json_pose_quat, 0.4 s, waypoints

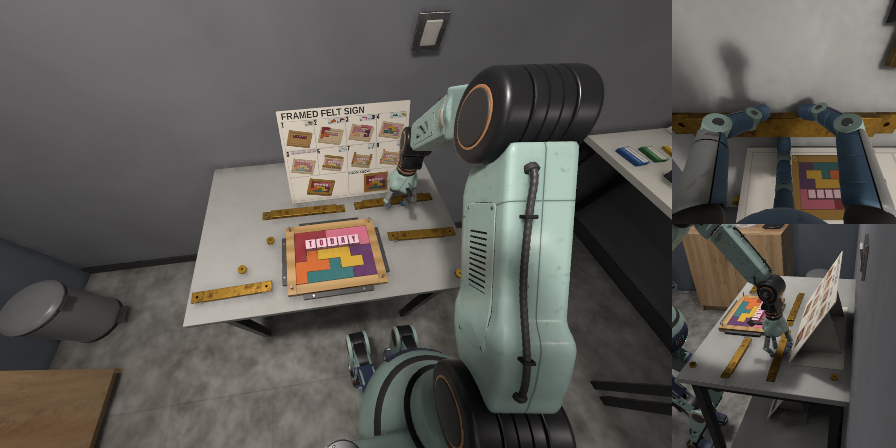R 509 -79 19, 1 0 -100, 49 87 1, 39, tips 0 -27 147, 24 13 147, -25 15 148. Base. Camera 45 200 656, 52 -7 -85, -14 -99 0
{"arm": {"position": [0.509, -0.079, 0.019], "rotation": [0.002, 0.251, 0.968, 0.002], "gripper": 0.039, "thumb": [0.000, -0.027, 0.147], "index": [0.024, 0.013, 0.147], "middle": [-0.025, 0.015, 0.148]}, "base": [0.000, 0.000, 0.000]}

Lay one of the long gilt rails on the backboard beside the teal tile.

{"arm": {"position": [0.509, -0.079, 0.029], "rotation": [0.005, 0.256, 0.967, 0.002], "gripper": 0.024, "thumb": [0.000, -0.021, 0.145], "index": [0.018, 0.012, 0.145], "middle": [-0.017, 0.010, 0.144]}}
